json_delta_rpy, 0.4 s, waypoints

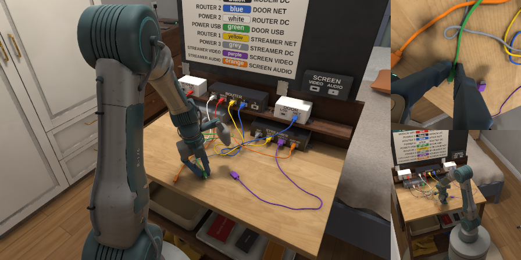R 444 -1 13, 9 -22 -97, 62 -75 23, 11. Base. Camera -169 -275 645, 74 37 -56, 41 -91 -5

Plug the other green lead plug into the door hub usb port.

{"arm": {"position": {"x": 0.3, "y": -0.6, "z": 10.8}, "rotation": {"roll": -0.1, "pitch": 0.2, "yaw": 0.0}, "grip": 0.06}, "base": {"forward": 0.1, "left": 0.0, "turn_left": 0.0}}
